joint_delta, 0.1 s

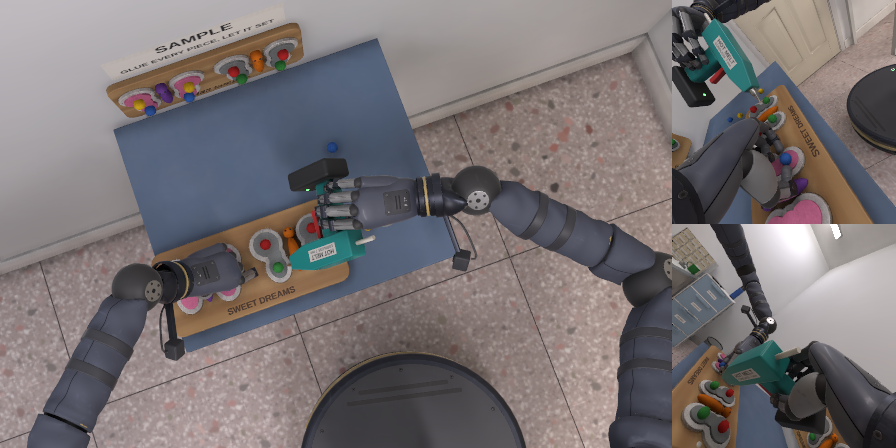R joints 61 25 -65 94 120 -34 -68, 506 120 943, 16 71 -69, -16 71 69, 22, tips 16 27 125, 22 64 126, 4 63 125, -12 62 122, -28 60 109. L joints 88 77 -106 106 120 -52 -66, 436 310 800, 0 -1 -100, -21 98 -1, 12, tips 17 -27 107, 17 -66 108, 6 -43 70, -10 -41 60, -22 -40 54. Torso joints 597. Base. Camera 318 136 2164, 14 -2 -99, -13 -99 0

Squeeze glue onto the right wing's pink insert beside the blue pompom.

R500501501503500501500485t499533487i498484495m501493497r501495498l500499500 L510506508507498486511501t500500500i500500500m500499504r500500503l500500503
